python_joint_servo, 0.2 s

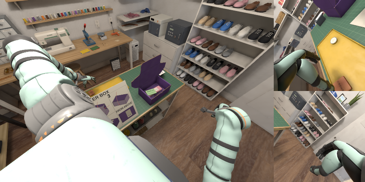R joints 20 -4 -14 107 12 -98 53, 502 -113 228, 20 -2 -98, 97 -11 20, 30, tips 12 18 104, 18 60 105, 3 60 105. L joints 20 101 -96 77 46 36 30, 197 686 126, 1 11 -99, -100 6 0, 74, tips 13 4 105, 18 -83 105, 4 -83 105. Torso joints 448. Base. Head 41 52. Camera 49 53 714, 47 41 -79, 66 -75 0
right.servo_j([0.352, -0.068, -0.245, 1.864, 0.201, -1.709, 0.919])
right.gripper.move(0.030)
right.move_thumb(0.012, 0.018, 0.104)
right.move_index(0.018, 0.060, 0.105)
right.move_middle(0.003, 0.060, 0.105)
left.servo_j([0.345, 1.770, -1.684, 1.342, 0.798, 0.622, 0.525])
left.gripper.move(0.074)
left.move_thumb(0.013, 0.004, 0.105)
left.move_index(0.018, -0.083, 0.105)
left.move_middle(0.004, -0.083, 0.105)
torso.move(0.448)
base.move(0.000, 0.000, 0.000)
head.move(0.719, 0.901)

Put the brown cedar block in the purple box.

right.servo_j([0.353, -0.068, -0.244, 1.865, 0.202, -1.711, 0.919])
right.move_index(0.018, 0.061, 0.106)
right.move_middle(0.003, 0.061, 0.105)
left.servo_j([0.222, 1.624, -1.677, 1.107, 0.722, 0.830, 0.450])
left.gripper.move(0.075)
